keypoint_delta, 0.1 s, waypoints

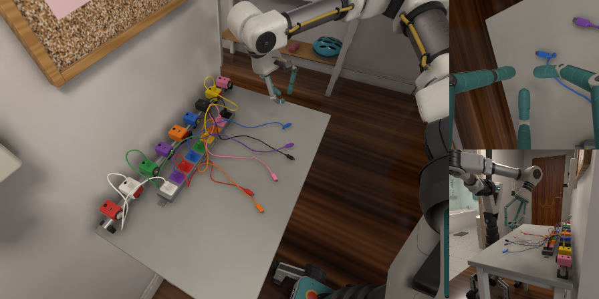R 171 530 641, 45 88 16, -86 47 -17, 26, tips 0 -19 200, 17 10 199, -16 10 200. Base. Camera 681, -3 79 62, 100 4 0

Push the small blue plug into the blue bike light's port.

R538555467529458539540481524t500501500i501501500m500500500 B500500500
